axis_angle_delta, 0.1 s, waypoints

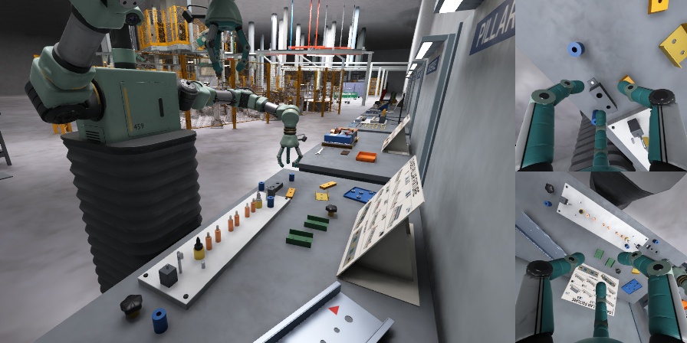R 378 48 539, 0 0 -100, 0 100 0, 57, tips 0 -36 146, 32 18 146, -32 18 146. L 371 570 123, 0 2 -100, 100 -6 0, 57, tips 0 36 147, 32 -18 147, -31 -19 147. Base. Camera 801 -543 492, -45 83 -33, 88 48 1

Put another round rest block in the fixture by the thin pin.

right position: 0.0 0.0 0.0; rotation: 0.51 -0.84 0.17 0.1; gripper: 5.7; thumb: 0.0 0.0 0.0; index: 0.0 0.0 0.0; middle: 0.0 0.0 0.0
left position: -1.1 8.0 -2.8; rotation: -0.06 0.01 1.00 21.8; gripper: 5.7; thumb: 0.0 0.0 0.0; index: 0.0 0.0 0.0; middle: 0.0 0.0 0.0
base: 0.0 0.0 0.0
